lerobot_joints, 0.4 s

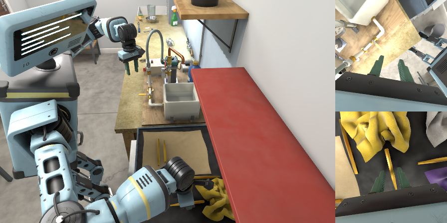R joints 112 92 -98 102 -97 77 -149, 403 -574 26, 18 -7 -98, -33 -94 1, 32. L joints 129 28 -89 102 111 -97 -1, 429 98 210, 0 0 -100, -97 -25 0, 41. Torso joints 474. Base. Camera 201 -816 746, 32 67 -67, 90 -43 0
{"right_j1.pos": 111.9, "right_j2.pos": 91.6, "right_j3.pos": -98.4, "right_j4.pos": 102.3, "right_j5.pos": -97.3, "right_j6.pos": 76.7, "right_j7.pos": -149.2, "right_grip.pos": 29, "left_j1.pos": 129.2, "left_j2.pos": 28.4, "left_j3.pos": -88.8, "left_j4.pos": 101.5, "left_j5.pos": 111.4, "left_j6.pos": -97.2, "left_j7.pos": -0.6, "left_grip.pos": 37, "t1.pos": 473.8, "forward.pos": 0.0, "left.pos": 0.0, "turn_left.pos": 0.0}

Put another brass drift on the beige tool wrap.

{"right_j1.pos": 110.5, "right_j2.pos": 91.4, "right_j3.pos": -99.2, "right_j4.pos": 101.9, "right_j5.pos": -97.7, "right_j6.pos": 74.6, "right_j7.pos": -149.0, "right_grip.pos": 29, "left_j1.pos": 129.2, "left_j2.pos": 28.4, "left_j3.pos": -88.8, "left_j4.pos": 101.5, "left_j5.pos": 111.4, "left_j6.pos": -97.2, "left_j7.pos": -0.6, "left_grip.pos": 37, "t1.pos": 473.8, "forward.pos": 0.1, "left.pos": -0.1, "turn_left.pos": 0.0}
